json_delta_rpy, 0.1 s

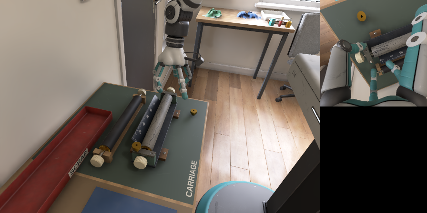R 519 -108 97, 0 20 -98, 95 31 6, 72, tips 0 -44 147, 112 -37 129, 25 36 147, -26 36 147, -112 -37 130. Base. Camera 398 515 495, 19 -77 -61, -96 -27 4

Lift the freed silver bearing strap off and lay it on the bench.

{"arm": {"rotation": {"roll": 0.2, "pitch": 0.1, "yaw": 0.0}, "grip": 0.48}}
